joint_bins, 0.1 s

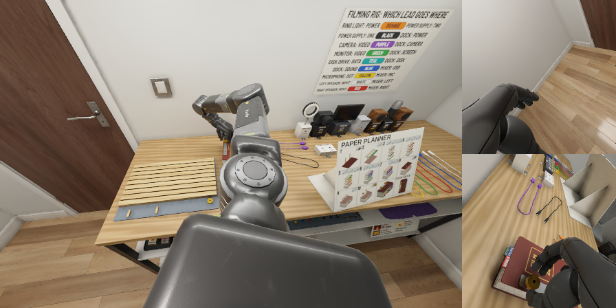R joints 93 86 -118 60 -96 100 -31, 185 -725 96, 0 1 -100, -100 -7 0, 28, tips 15 25 124, 23 68 125, 7 69 125, -10 40 65, -21 39 58. L joints 29 119 20 117 120 -86 33, 271 340 515, 0 0 -100, -100 0 0, 96, tips 15 12 123, 21 -106 124, 4 -106 125, -13 -107 122, -28 -104 102. Torso joints 347. Base. Head -77 44. Camera 12 -82 623, 15 -70 -69, -97 -22 1

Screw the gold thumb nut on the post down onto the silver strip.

131 140 130 151 106 120 106 76 128 128 128 128 128 128 128 128 128 128 128 129 128 128 129 128 128 128 128 128 128 128 255 128 128 128 128 128 128 128 128 128 128 128 128 128 128 128 128 128 128 128 128 128
